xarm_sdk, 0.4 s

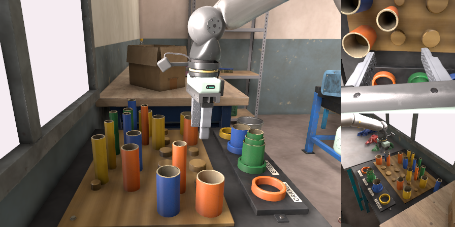R 632 148 157, 3 0 -100, 12 -99 0, 68. Base. Camera 723 696 363, -4 -95 -30, -100 4 0
arm.set_servo_cartesian([632.4, 147.8, 156.9, -180.0, -1.6, 6.9])
arm.set_gripper_position(525)
base.move(0.0, 0.0, 0.0)

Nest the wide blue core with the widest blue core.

arm.set_servo_cartesian([693.6, 217.9, 150.4, -180.0, -2.9, 9.6])
base.move(0.0, 0.1, 0.0)
